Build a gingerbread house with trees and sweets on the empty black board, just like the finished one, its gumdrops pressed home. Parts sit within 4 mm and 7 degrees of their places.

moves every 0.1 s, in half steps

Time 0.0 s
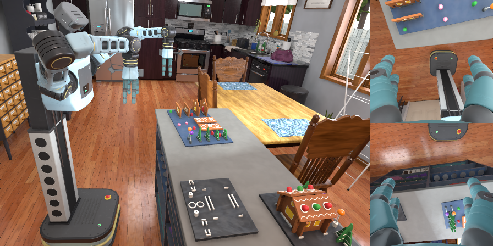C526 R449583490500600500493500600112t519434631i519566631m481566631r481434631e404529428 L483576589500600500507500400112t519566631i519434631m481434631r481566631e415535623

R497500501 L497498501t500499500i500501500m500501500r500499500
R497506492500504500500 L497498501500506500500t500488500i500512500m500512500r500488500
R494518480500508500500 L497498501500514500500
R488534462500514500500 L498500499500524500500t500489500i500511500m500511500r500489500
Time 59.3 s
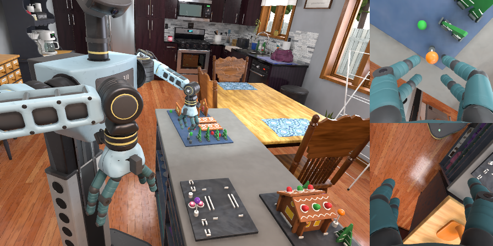C526 R475587340500600500567500574112t519434631i519566631m481566631r481434631e405537311 L518637527500600500577500437033t519524630i519475631m481476631r481524631e452555554

hold
hold
hold
Lt500497500i500504500m500505500r500496500
hold
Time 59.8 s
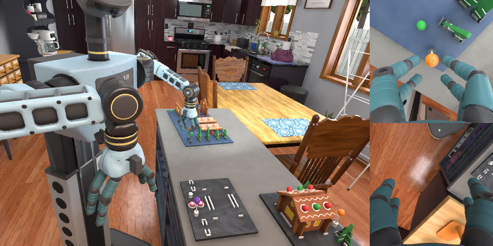C526 R475587340500600500567500574112t519434631i519566631m481566631r481434631e405537311 L518639527500600500578500437032t519524630i519476631m481476631r481524631e453555554

Lt500497500i500504500r500496500
Lt500497500i500504500m500504500r500496500
Lt500497500i500504500m500504500r500496500
Lt500497500i500504500m500504500r500496500
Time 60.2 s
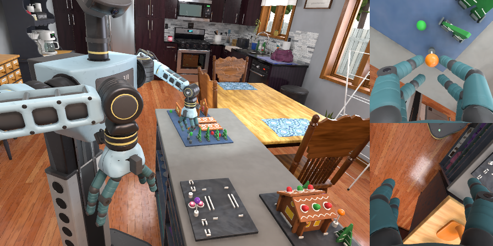C526 R475587340500600500567500574112t519434631i519566631m481566631r481434631e405537311 L518639527500600500578500437021t519519630i519481631m481482631r481518631e453555554

Lt500497500i500504500m500504500r500496500
Lt500497500i500504500m500504500r500496500
Lt500502500i500499500m500504500r500496500
Lm500504500r500496500
Lt500502500m500504500r500496500
Lm500504500r500496500
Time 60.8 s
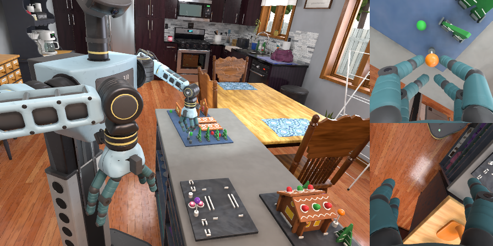C526 R475587340500600500567500574112t519434631i519566631m481566631r481434631e405537311 L518639527500600500578500437022t519520631i519481631m481490631r481511631e453555554

Lt500501500m500504500r500496500
Lm500499500r500496500
Lr500496500
Lm500501500r500501500
Lt500495499i500508498m500509497r500493497
Lt500496500i500504500m500504500r500497500
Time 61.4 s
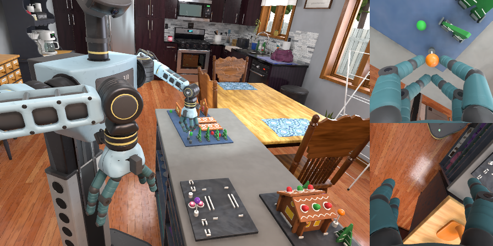C526 R475587340500600500567500574112t519434631i519566631m481566631r481434631e405537311 L518639527500600500578500437019t519519630i519484630m481493630r481506630e453555554

Li500504501m500504501
Li500504499m500504499r500497499
Lt500493498i500513495m500512494r500489494
Lt500488495i500520490m500518489r500482489
Lm500518489r500482489
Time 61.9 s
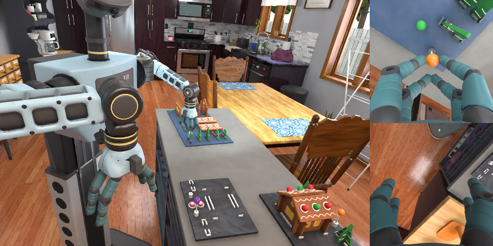C526 R475587340500600500567500574112t519434631i519566631m481566631r481434631e405537311 L518639527500600500578500437016t519518631i519485630m481494630r481505630e453555554

Lt500486495i500520491m500519489r500481489
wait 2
Lt500487495
hold
L499500497
hold
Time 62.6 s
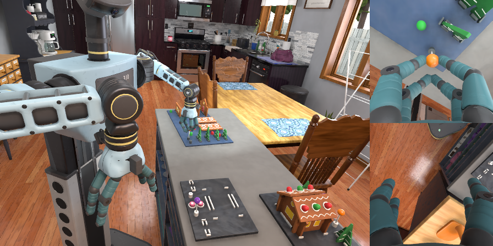C526 R475587340500600500567500574112t519434631i519566631m481566631r481434631e405537311 L518639527500600500578500437016t519517630i519486630m481495630r481505630e453555554

hold
hold
L498490499
L498480499e490506498
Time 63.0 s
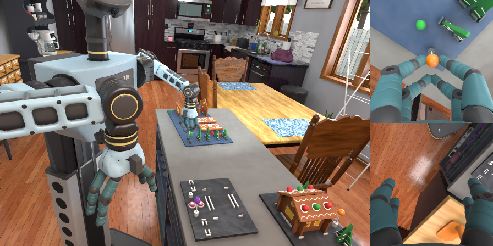C526 R475587340500600500567500574112t519434631i519566631m481566631r481434631e405537311 L518639526500600500578500437016t519517630i519486630m481495630r481505630e453555554

L498472499
L497466501
L497452501
L499440493
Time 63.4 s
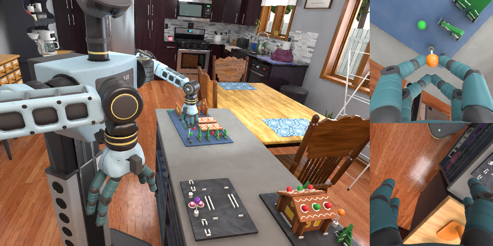C526 R475587340500600500567500574112t519434631i519566631m481566631r481434631e405537311 L518633526500600500578500437016t519517630i519486630m481495630r481505630e451555554

L502444460e506504501
L504458421
L507478388
L508494371
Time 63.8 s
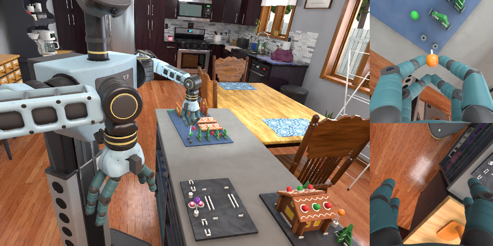C526 R475587340500600500567500574112t519434631i519566631m481566631r481434631e405537311 L519626516501600501578500437016t519517630i519486630m481495630r481505630e455555554

L506502361
L503506357
L499506356
L495506356
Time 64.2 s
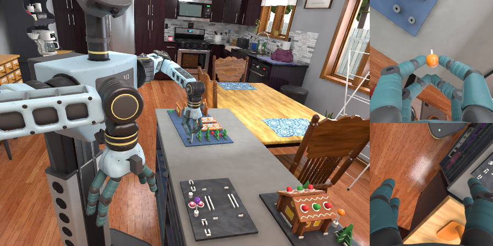C526 R475587340500600500567500574112t519434631i519566631m481566631r481434631e405537311 L520627493500600501578501437016t519517630i519486630m481495630r481505630e477555553

L492506357
L488506357
L484508356e652492402
L480508356e641492382
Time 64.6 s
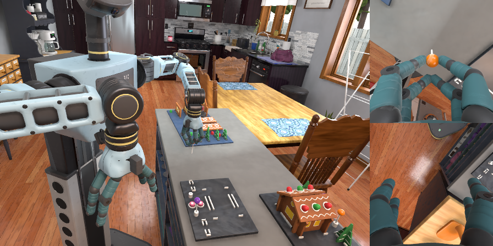C526 R475587340500600500567500574112t519434631i519566631m481566631r481434631e405537311 L519628470500600501578501437016t519517630i519486630m481495630r481505630e503554542

L480506356e628490366
L481506359
L481506359
L479506358
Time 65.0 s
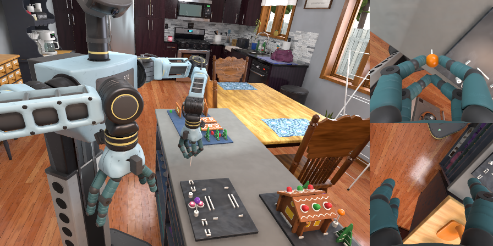C526 R475587340500600500567500574112t519434631i519566631m481566631r481434631e404537311 L517629447500600502577501437016t519517630i519486630m481495630r481505630e522553519

L480506356
L480506360
L482506376e524510371
L485504395
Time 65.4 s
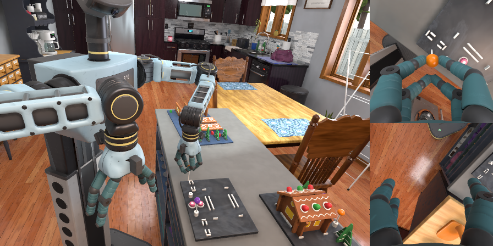C526 R475587340500600500567500574112t519434631i519566631m481566631r481434631e404537311 L514630424500600502577501437016t519517630i519486630m481495630r481505630e530556495

L488502423
L491502446
L495500472
hold
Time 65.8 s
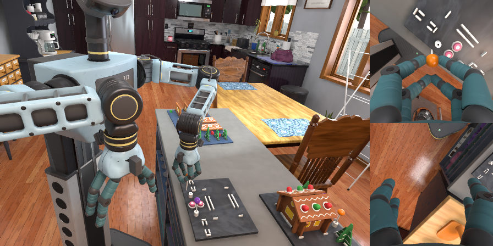C526 R475587339500600500567500574112t519434631i519566631m481566631r481434631e404537311 L512631413500600501577501437016t519517630i519486630m481495630r481505630e531556484

hold
hold
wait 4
L500500504
hold
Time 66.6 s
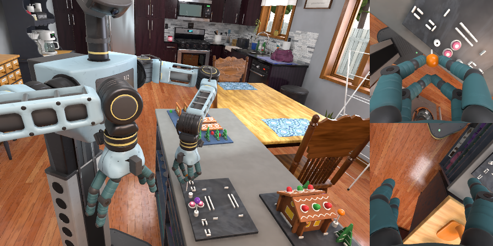C526 R475587340500600500567500574112t519434631i519566631m481566631r481434631e404537311 L512631413500600500578500437016t519517630i519486630m481495630r481505630e531556484

hold
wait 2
L501500503501500498500
L506500502
L508502501502500496500
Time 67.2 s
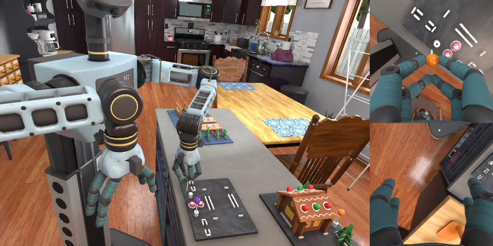C526 R475587340500600500567500574112t519434631i519566631m481566631r481434631e404537311 L513631413501600501578500437016t519517630i519486630m481495630r481505630e531556484

L510502502
L510502502503500497500
L510502502
L511502500503500497500
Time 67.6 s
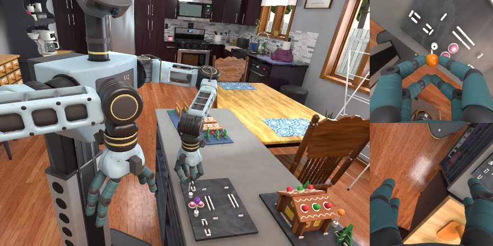C526 R475587340500600500567500574112t519434631i519566631m481566631r481434631e404537311 L515631413502600502578500437016t519517630i519486630m481495630r481505630e531556483

L510502502502500496500
L508504501
L503508503
L501510503
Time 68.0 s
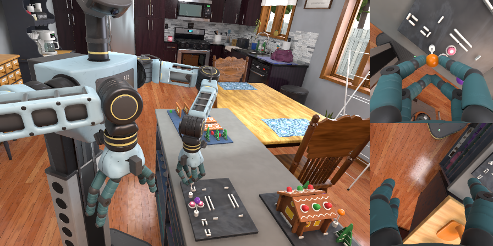C526 R475587340500600500567500574112t519434631i519566631m481566631r481434631e404537311 L516632413504600503578499437016t519517630i519486630m481495630r481505630e530557483

L499512502
L499510502
L498508504
L498506504
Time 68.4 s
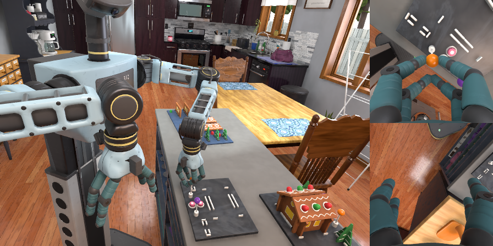C526 R475587340500600500567500574112t519434631i519566631m481566631r481434631e404537311 L516634413504600503577499437016t519517630i519486630m481495630r481505630e530557483

L498506504
L499508502
L499508502
L499510502
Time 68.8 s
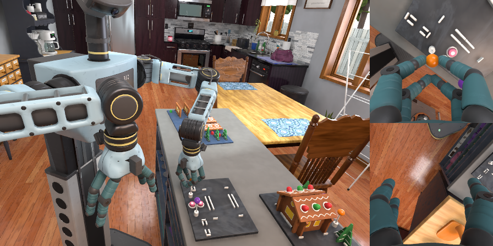C526 R475587340500600500567500574112t519434631i519566631m481566631r481434631e404537311 L516635413504600503578499437016t519517630i519486630m481495630r481505630e530558482

L499512502
L498512504
L498512504
L498512504
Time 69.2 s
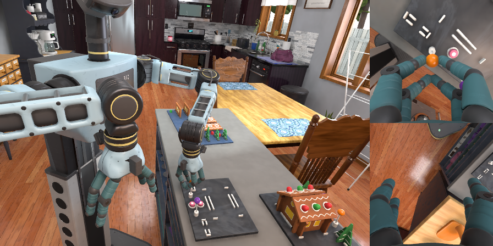C526 R475587340500600500567500574112t519434631i519566631m481566631r481434631e404537311 L516637413504600503578499437016t519517630i519486630m481495630r481505630e530559482

L499512502
L497510501
hold
L498498504
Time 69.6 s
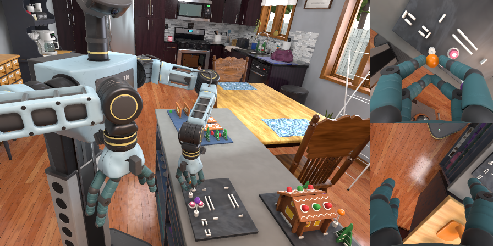C526 R475587340500600500567500574112t519434631i519566631m481566631r481434631e404537311 L516639412504600503578499437015t519517630i519485630m481495630r481505630e530560482

hold
hold
hold
hold
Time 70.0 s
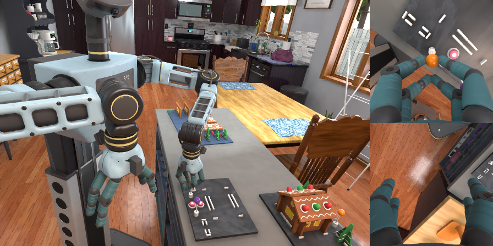C526 R475587340500600500567500574112t519434631i519566631m481566631r481434631e404537311 L516638413504600503578499437016t519517630i519485630m481495630r481505630e530560482

hold
Lt500494498i500511496m500510495r500490495
L499498502t500501500i500501500m500501500r500501500
Lt500502500i500498500m500498500r500502500
Lt500504500i500496500m500496500r500504500
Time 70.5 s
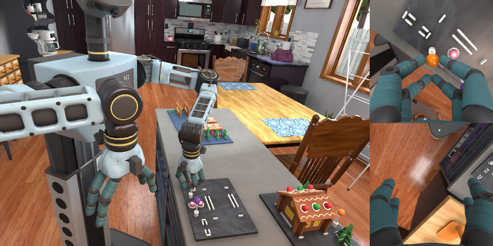C526 R475587340500600500567500574112t519434631i519566631m481566631r481434631e404537311 L516638413504600503578499437020t519520630i519484631m481493631r481508630e530560482

Lt500508500i500492500m500486500r500513500
Lt500508500i500492500m500485500r500515500
Lt500502500i500495500
Lt500498500m500493500r500507500
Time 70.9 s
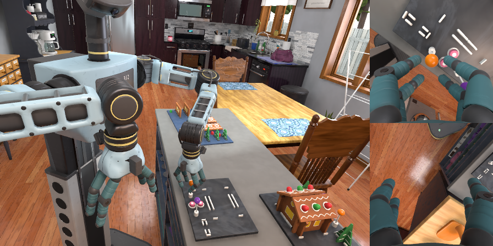C526 R475587340500600500567500574112t519434631i519566631m481566631r481434631e404537311 L516638413504600503578499437033t519526630i519476631m481479631r481521630e530560482

hold
hold
L498476504
L499454506
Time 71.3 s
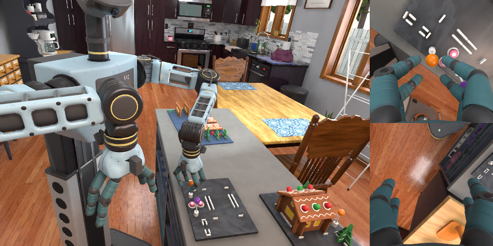C526 R475587339500600500567500574112t519434631i519566631m481566631r481434631e404537311 L516637413504600503577499437031t519524630i519476631m481477631r481523631e530559482

L505434519500496500500
L515432541502492501500t500497500i500505500m500504500r500496500
L528452576504484500500
L539476606507478499500t500497500m500504500
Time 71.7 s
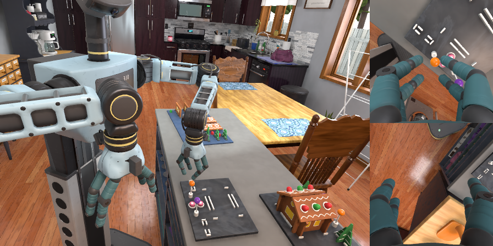C526 R475587339500600500567500574112t519434631i519566631m481566631r481434631e404537311 L519627420504600504581499441025t519521630i519480631m481480631r481520630e531554489

L546496629507474499500t500497500i500504500m500504500r500496500
L549506637509470500500t500497500
L550508640509470500500t500497500
L549508639509470500500t500499500i500504499m500503499r500497499e457494614
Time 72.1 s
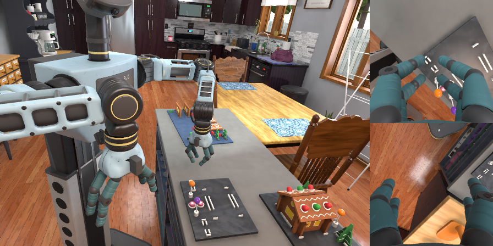C526 R475587340500600500567500574112t519434631i519566631m481566631r481434631e404537311 L527627442503600508589501455019t519518630i519483631m481483631r481517630e527553509

L549508639509470500500t500495499i500510497m500510497r500491497e450492609
L550508640509470500500t500499500i500503499m500503499r500498500
L550508642509470500500t500495498i500508497m500508497r500492497
L550508642510470498500t500501501i500495502m500495502r500504502
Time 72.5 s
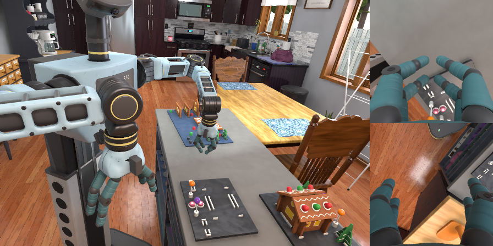C526 R475587340500600500567500574112t519434631i519566631m481566631r481434631e404537311 L536629464501599513596502470008t519514629i519490629m481490629r481511629e518553526

L550508642510470498500
L550508640510470498500
L550508640510470498500
L550508640510468498500
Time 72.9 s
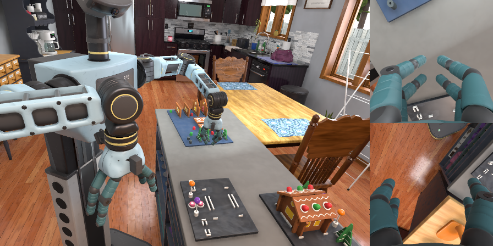C526 R475587340500600500567500574112t519434631i519566631m481566631r481434631e404537311 L544630486500599517599502487016t519516631i519484631m481484631r481516631e507554538

L550508640510468498500
L550508642510470498500
L550508642510470498500
L550508642509470500500
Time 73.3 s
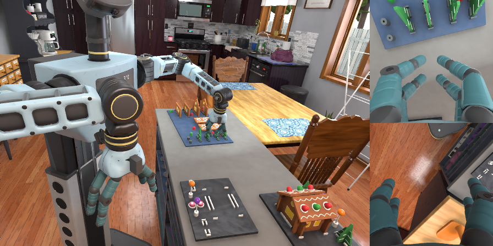C526 R475587340500600500567500574112t519434631i519566631m481566631r481434631e404537311 L552631509497598521600502505016t519516631i519484631m481484631r481516631e499554544

L550506640510470498500
L549506637508470497500
L542510623508474497500
L535514605507478499500
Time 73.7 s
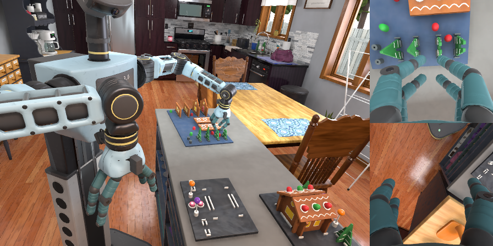C526 R475587340500600500567500574112t519434631i519566631m481566631r481434631e404537311 L560633530494597523598501521016t519516631i519484631m481484631r481516631e497555545

L524520571505486498500
L512524542505492498500
L505520519
hold
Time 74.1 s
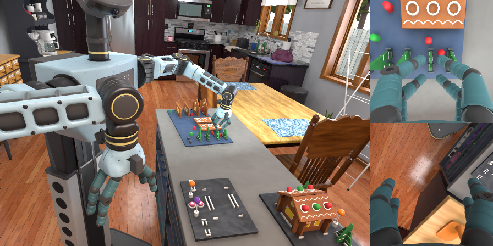C526 R475587340500600500567500574112t519434631i519566631m481566631r481434631e404537311 L563636537493597525597501526016t519516631i519484631m481484631r481516631e498555544

hold
hold
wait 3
L497498497
hold
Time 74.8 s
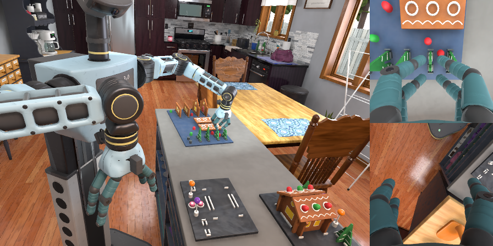C526 R475587340500600500567500574112t519434631i519566631m481566631r481434631e404537311 L563637538493596526597500526016t519516631i519484631m481484631r481516631e498555544

hold
hold
hold
L497518501
L497538501
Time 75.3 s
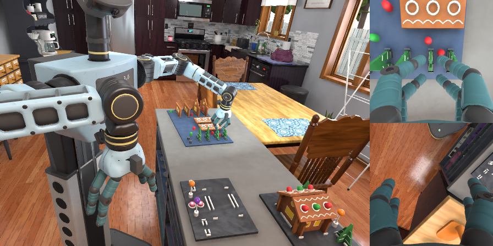C526 R475587340500600500567500574112t519434631i519566631m481566631r481434631e404537311 L563637537493596525597500526016t519516631i519484631m481484631r481516631e499555544

L496556500
L496562498500498500500
L496554498
L496540498
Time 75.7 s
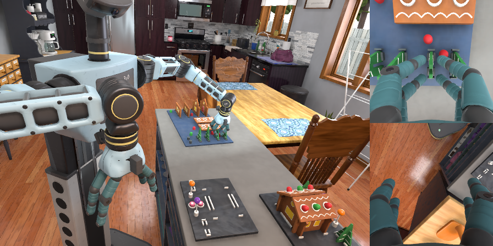C526 R475587340500600500567500574112t519434631i519566631m481566631r481434631e404537311 L563647537492596525596501526016t519516631i519484631m481484631r481516631e502557542

L496524500
hold
hold
Lt500496500i500505500m500505500r500495500
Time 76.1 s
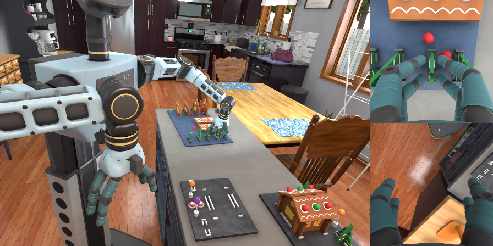C526 R475587340500600500567500574112t519434631i519566631m481566631r481434631e404537311 L562650537493596525596500527016t519516631i519484631m481484631r481516631e503558541

hold
Lt500495500i500505500m500505500
Lt500495500i500505500m500505500r500495500
Lt500495500i500505500m500505500r500495500
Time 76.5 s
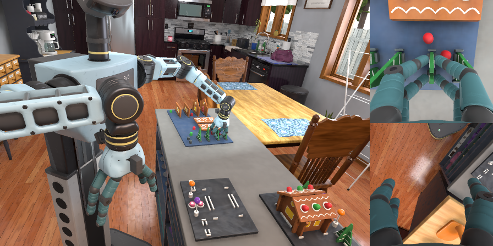C526 R475587340500600500567500574112t519434631i519566631m481566631r481434631e404537311 L562650537493596525596500526006t519511631i519489631m481489631r481511631e503558541

Lt500495500i500505500m500505500
Lt500498499i500504498m500504498r500497498
Lt500494497i500512494m500511495r500490495
Lt500489494i500518490m500517491r500483491
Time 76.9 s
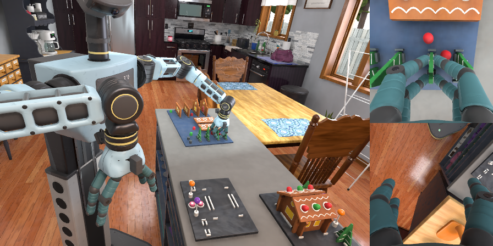C526 R475587340500600500567500574112t519434631i519566631m481566631r481434631e404537311 L562650537493596525596500526002t519509631i519491631m481491631r481509631e503558541

Lt500488494i500519490m500518490r500481490
hold
Lr500482491
Lm500517491
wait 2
L498486499
L498470499
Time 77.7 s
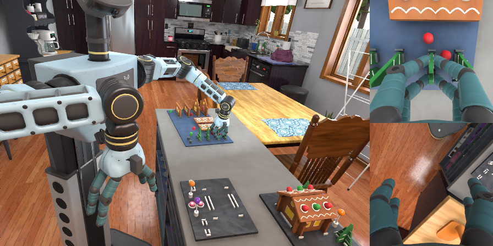C526 R475587340500600500567500574112t519434631i519566631m481566631r481434631e404537311 L562650537493596525596500526000t519508630i519492631m481492630r481509630e503558541

L496444494500504500500
L494428484500510500500
L491438461500522500500
L485460439499536502500
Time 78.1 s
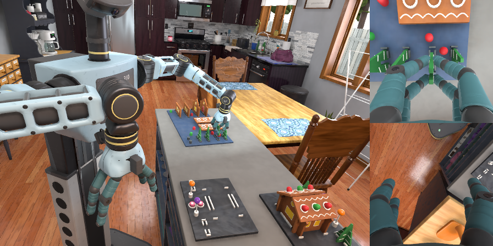C526 R475587340500600500567500574112t519434631i519566631m481566631r481434631e404537311 L562640535495596526598500521000t519508630i519492631m481492630r481509630e499556544

L481478422499544502500
L480488415497550501500
L478490414497550501500
L478492414497552503500
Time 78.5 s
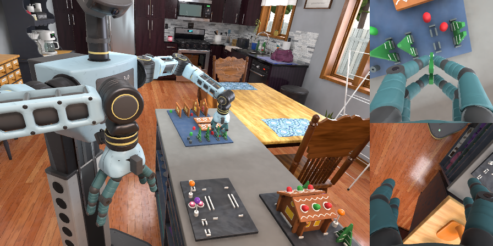C526 R475587340500600500567500574112t519434631i519566631m481566631r481434631e405537311 L559637522501597526600500495000t519508630i519492631m481492630r481509630e498556544

L478492414497552503500
L479492412497550501500
L481492413497550501500
L478492414497550501500
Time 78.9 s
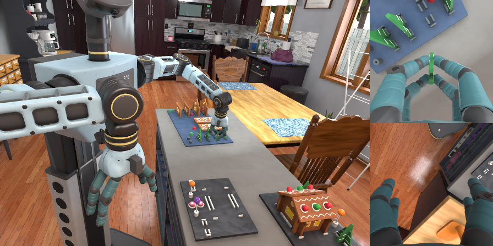C526 R475587340500600500567500574112t519434631i519566631m481566631r481434631e404537311 L556636507507597524594501467000t519508630i519492631m481492630r481508630e500556543

L480492415497552501500
L478492414497552501500e528496481
L480490415497552501500
L480490415497550501500
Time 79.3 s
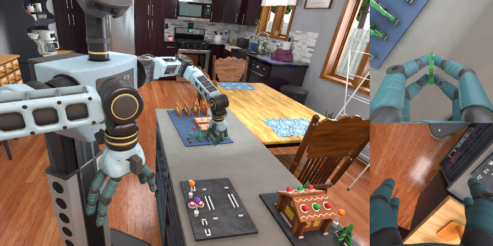C526 R475587340500600500567500574112t519434631i519566631m481566631r481434631e404537311 L554635493513597520580501441000t519508630i519492631m481492630r481508630e504556541

L480490415497550501500
L478492414499550502500
L478492414499552502500
L478492414497552501500
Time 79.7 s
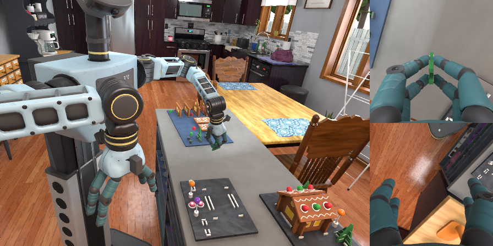C526 R475587340500600500567500574112t519434631i519566631m481566631r481434631e404537311 L551634479517597515560502420000t519508630i519492631m481492630r481508630e509556536

L480492415497552501500
L480492415497550501500
L480492415497550501500
L480492415498550504500e537496455
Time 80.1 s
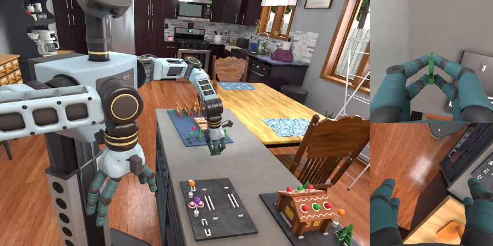C526 R475587340500600500567500574112t519434631i519566631m481566631r481434631e404537311 L548633465520598509535501406000t519508630i519492631m481492630r481508630e515556530

L479492417498552504500e536492452
L480492415499552502500
L480490415497552501500
L480492415499550502500
